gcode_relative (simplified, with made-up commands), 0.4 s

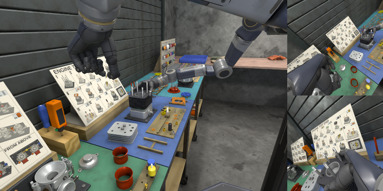R 604 -35 129, 4 92 -39, 100 -1 7, 96, tips 17 -8 124, 21 102 125, 2 105 126, -13 109 119, -29 110 98. L 461 438 356, -6 -17 -98, -94 34 0, 8, tips 17 -31 106, 18 -63 107, 7 -44 74, -10 -40 66, -22 -39 59. Base. Camera 231 735 457, 39 -84 -37, -91 -41 -4

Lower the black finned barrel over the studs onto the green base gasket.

T1 G91 G1 X0.0 Y-0.1 Z-8.1 A0.0 B0.0 C0.0 S81.8
T2 G91 G1 X0.0 Y0.0 Z0.0 A0.0 B0.0 C0.0 S7.2
